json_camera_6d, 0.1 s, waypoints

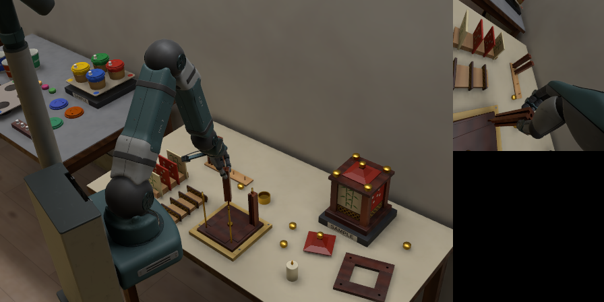R -4 70 1897, 31 81 50, 12 -55 83, 20, tips 16 30 124, 24 65 125, 6 65 125. Base. Camera 1361, -7 -81 -59
{"arm": {"position": [-0.004, 0.070, 1.897], "rotation": [-0.945, 0.195, 0.263, 0.117, -0.550, 0.827], "gripper": 0.020, "thumb": [0.016, 0.030, 0.124], "index": [0.024, 0.065, 0.125], "middle": [0.006, 0.065, 0.125]}, "base": [0.000, 0.000, 0.000]}

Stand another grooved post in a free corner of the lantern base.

{"arm": {"position": [-0.003, 0.082, 1.906], "rotation": [-0.910, 0.398, 0.120, -0.074, -0.439, 0.896], "gripper": 0.005, "thumb": [0.015, 0.033, 0.124], "index": [0.024, 0.064, 0.125], "middle": [0.006, 0.064, 0.125]}, "base": [0.000, 0.000, 0.000]}
